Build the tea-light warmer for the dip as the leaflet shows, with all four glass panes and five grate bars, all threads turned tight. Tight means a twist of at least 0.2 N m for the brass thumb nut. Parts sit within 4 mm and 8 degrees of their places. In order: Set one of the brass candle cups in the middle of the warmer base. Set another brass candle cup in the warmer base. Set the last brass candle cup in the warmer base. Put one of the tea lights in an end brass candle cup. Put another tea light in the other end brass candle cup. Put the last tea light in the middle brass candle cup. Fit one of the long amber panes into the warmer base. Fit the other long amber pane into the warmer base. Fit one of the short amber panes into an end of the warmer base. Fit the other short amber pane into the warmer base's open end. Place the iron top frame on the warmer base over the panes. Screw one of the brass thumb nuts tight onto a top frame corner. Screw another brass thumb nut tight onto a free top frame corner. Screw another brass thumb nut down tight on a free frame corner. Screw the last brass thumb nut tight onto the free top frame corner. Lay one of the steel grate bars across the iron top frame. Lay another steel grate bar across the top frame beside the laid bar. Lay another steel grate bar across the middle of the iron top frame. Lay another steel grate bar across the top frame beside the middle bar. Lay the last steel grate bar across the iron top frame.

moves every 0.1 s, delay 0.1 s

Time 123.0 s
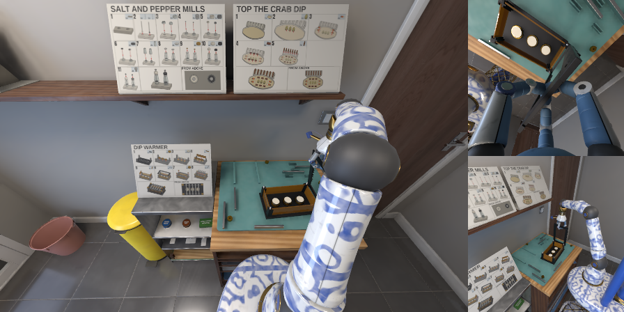C540 R591617369500600500600500510000t500494633i505502634m495503634e550544299

R515506501t500521480i471484466m528484467
R519506503
R522506505
R522505505t500511491i485492486m515491486
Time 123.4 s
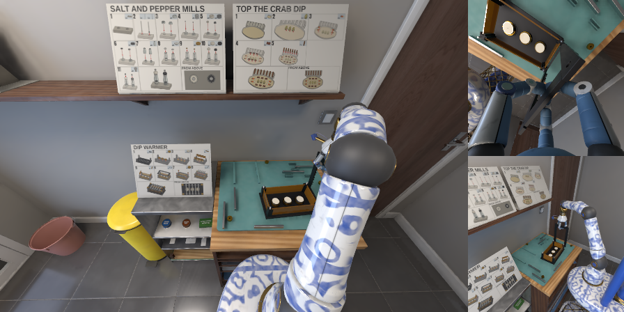C540 R599621370499600499600501509000t500494633i505502634m495503634e553547303

R519504504
R507500502t500512490i483491484m516491484
R493496499t500514489i481490481m518489482
R486492498t500514488m518489481
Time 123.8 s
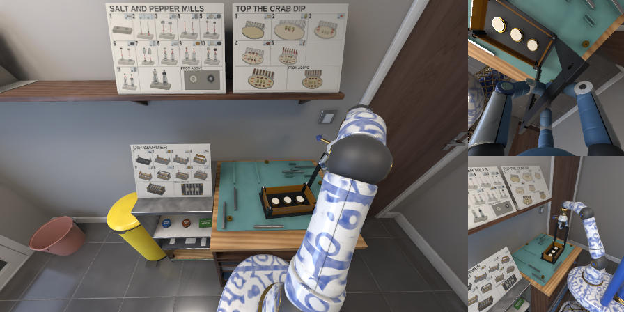C540 R604623372499600499600501509000t500493634i506503635m495503634e557550307

R486490498
R488490498
R488490498i481489480m519489481
R487490498
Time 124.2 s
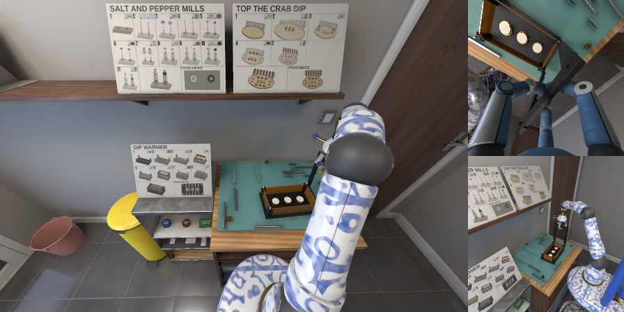C540 R599620371500600500600500509000t500493634i505503635m495503634e554548304

R487490498
R487490498t500521480i471484466m528484467
R487491498
R487492498
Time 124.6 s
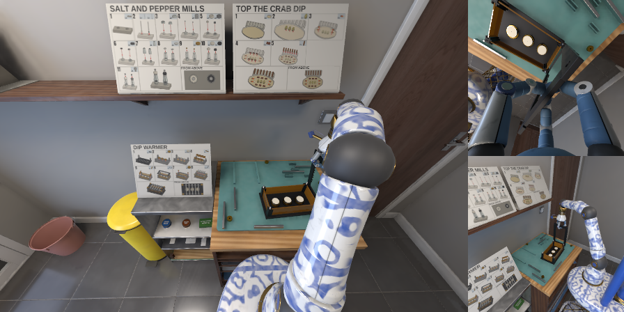C540 R593617371500600500600500509000t500494633i505502634m495503634e552546302

R489493498
R493494499
hold
hold
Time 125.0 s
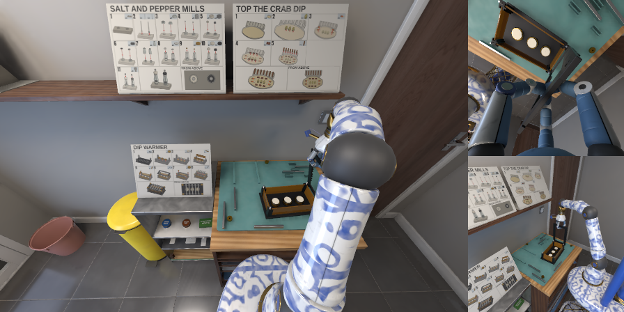C540 R590616370500600500600500509000t500494633i505502634m496503634e550545300

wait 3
R500497499
R500497498
hold
hold
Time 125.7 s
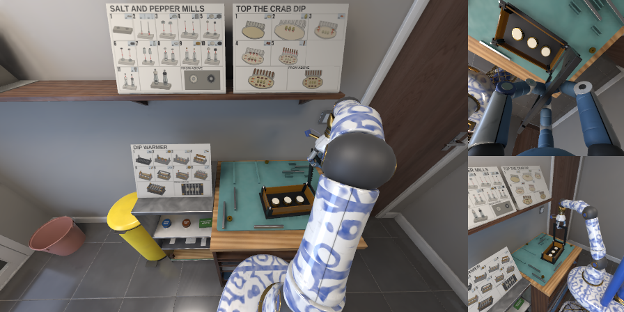C540 R590616370500600500600500509000t500494633i505502634m496503634e550545300

R499498499
hold
R502499500
R507501502
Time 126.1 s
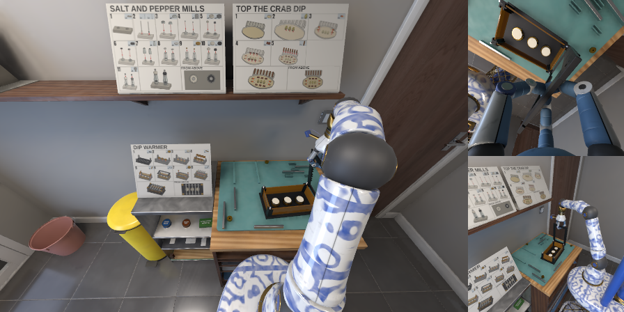C540 R590616370500600500600500509000t500494633i505502634m496503634e550544300

R508502502
R504501502
R499498501
R496495500
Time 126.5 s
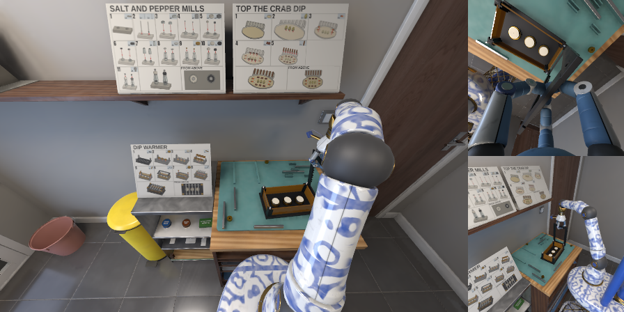C540 R592618371499600500600501509000t500494633i505502634m496503634e551546302

R495493499
R494493498
R494494499
hold
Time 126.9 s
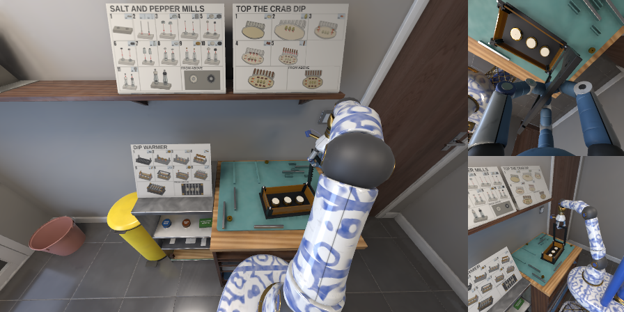C540 R590616371500600500600500509000t500494633i505502634m496503634e550545301

hold
R500497499
hold
R501498501
R504499503
R506500504
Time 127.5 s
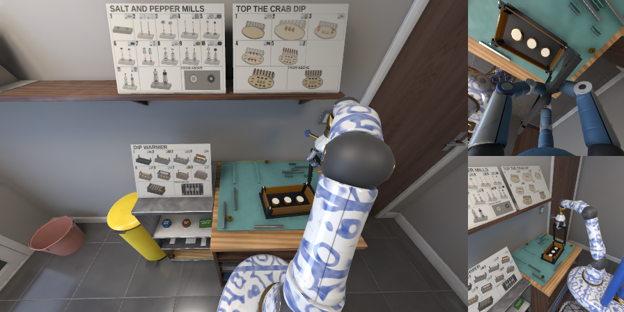C540 R590616371500600500600500509000t500494633i505502634m496503634e550545301

R507500504
hold
R498497500
R493495499
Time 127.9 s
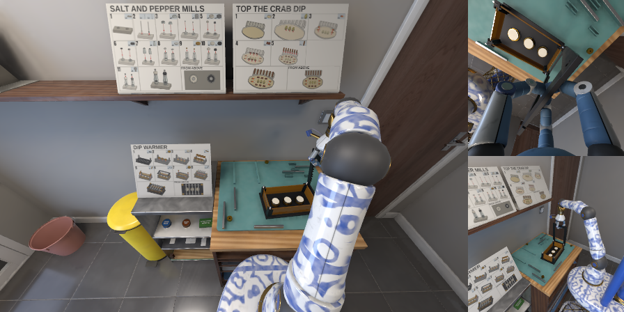C540 R592617373499600499600501509000t500494633i505502634m496503634e551547303

R492494499
R493494499
hold
hold
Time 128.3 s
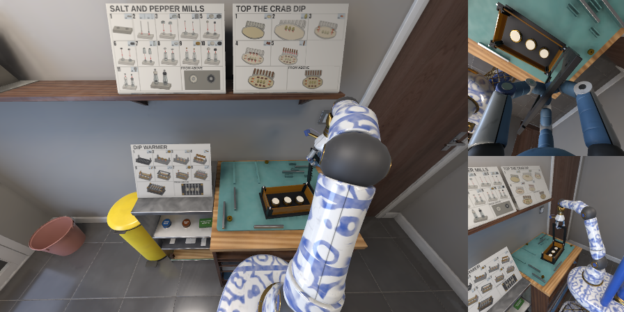C540 R590616373500600500600500509000t500494633i505502634m496503634e550546302

hold
R505499499
R509501498
R512503498
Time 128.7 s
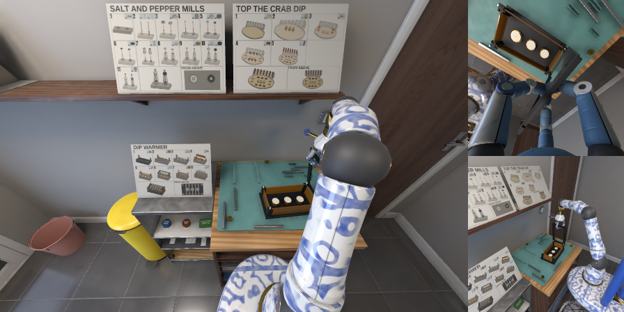C540 R590616373500600500600500509000t500494633i505502634m496503634e550546302

R511502499
R505499499
R498496498
R491493498
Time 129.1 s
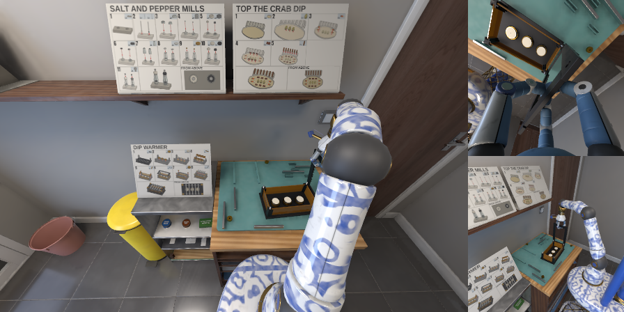C540 R594618372499600500600501509000t500494633i505502634m496503634e552547303

R487492498
R484494498
R479498497
R472503497
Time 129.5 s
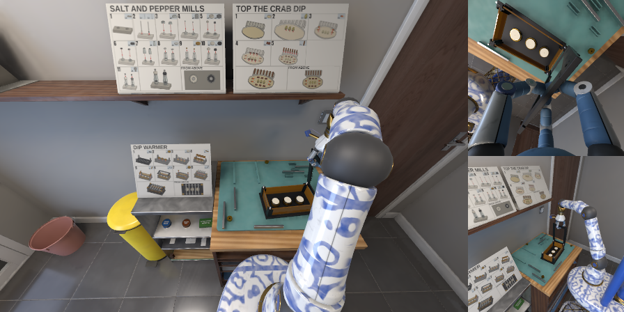C540 R590617372500600500600500509000t500494633i505502634m495503634e550545301

R466507496
R465512496
R467514496
R469517496
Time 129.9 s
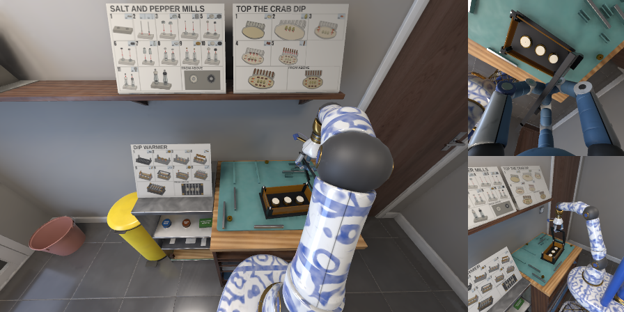C540 R575622370500600500600500509000t500494633i505502634m495503634e544542297

R469520496
R471522496
R473523497
R476524497
